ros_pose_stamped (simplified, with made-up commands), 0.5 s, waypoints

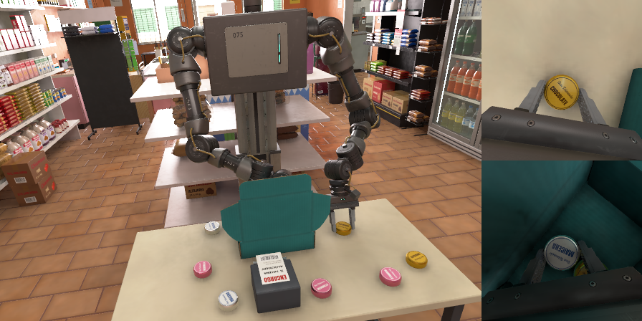R 418 -3 22, 28 -20 -94, -57 -82 0, 58. L 384 248 18, 34 2 -94, 5 -100 0, 58. Base. Camera 1276 -119 736, -91 2 -42, 6 99 -8
right_pose: {position: {x: 0.4182, y: -0.0031, z: 0.0225}, orientation: {x: 0.940, y: -0.294, z: 0.165, w: 0.053}}
right_gripper: {position: 0.0579}
left_pose: {position: {x: 0.3837, y: 0.2484, z: 0.0177}, orientation: {x: -0.984, y: -0.026, z: -0.174, w: 0.004}}
left_gripper: {position: 0.0579}
base: {forward: 0.0000, left: 0.0000, turn_left: 0.000}

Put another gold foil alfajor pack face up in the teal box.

right_pose: {position: {x: 0.4183, y: -0.0031, z: 0.0232}, orientation: {x: 0.940, y: -0.294, z: 0.165, w: 0.053}}
right_gripper: {position: 0.0719}
left_pose: {position: {x: 0.3838, y: 0.2484, z: 0.0175}, orientation: {x: -0.984, y: -0.026, z: -0.174, w: 0.004}}
left_gripper: {position: 0.0553}
